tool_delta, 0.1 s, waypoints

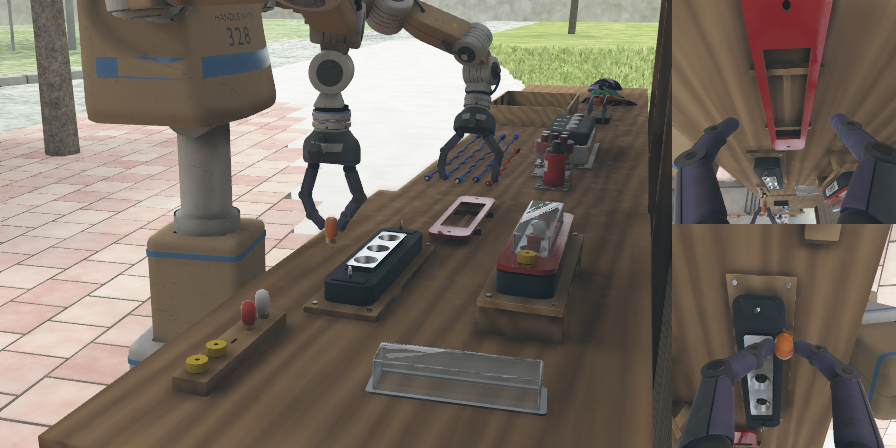R -8 344 1194, -1 100 -1, -93 0 36, 16, tips 0 -17 146, 0 16 146. L 292 378 1686, -14 91 -38, 94 0 -35, 98, tips 0 58 146, 0 -57 147. Base. Camera 476, 0 28 96, 100 0 0

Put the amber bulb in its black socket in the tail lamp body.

R467493499500498500485t500506498i500492497 L499500500500500500499t500499500i500500500 B500500499
